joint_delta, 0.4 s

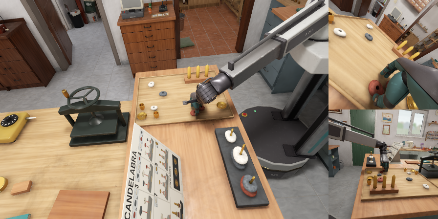R joints -39 77 238 -33 -93 117, 637 340 835, 0 1 -100, 26 -97 0, 53, tips 15 12 122, 23 80 123, 6 80 123, -9 32 78, -18 32 69. Torso joints 697. Base. Camera 633 1006 1532, 17 -67 -72, -98 -15 -9

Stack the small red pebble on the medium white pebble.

R489501506502493508498t500503500i500500500m500500500r500500500l500500501 B500500500
